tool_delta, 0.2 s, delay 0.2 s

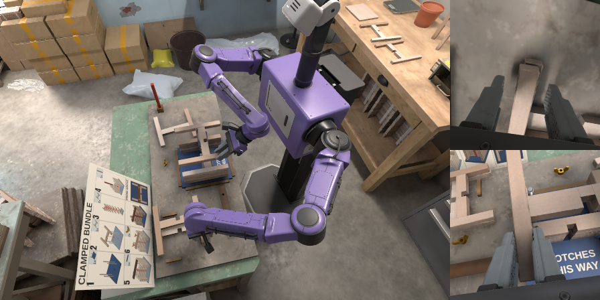R -41 838 542, -69 71 -14, -20 0 98, 21. L -106 984 266, 0 100 0, -97 0 -26, 50. Base. Camera 1042, -2 83 56, 100 2 0

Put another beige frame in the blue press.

R461500540500500500479 L500500508500500500500 B500500500
